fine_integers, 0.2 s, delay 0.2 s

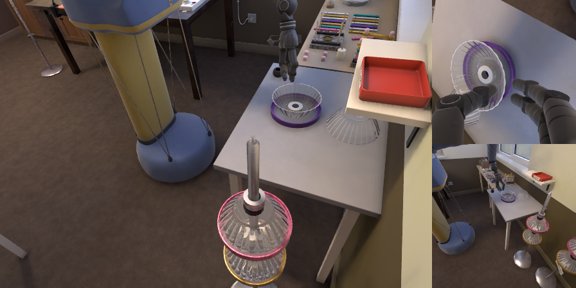R 775 13 842, 26 -35 -90, -53 73 -44, 26, tips 0 -25 177, 15 23 178, -15 23 178. Base. Camera 1082 -972 1500, -42 56 -71, 85 51 -10
77462,1262,84155,-9064,27876,-6391,2576,0,-2492,17652,1517,2347,17825,-1517,2321,17826,0,0,0

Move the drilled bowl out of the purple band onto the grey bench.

78071,283,81717,-9067,27876,-6399,2550,0,-2533,17661,1517,2334,17831,-1517,2308,17831,2,-5,-4
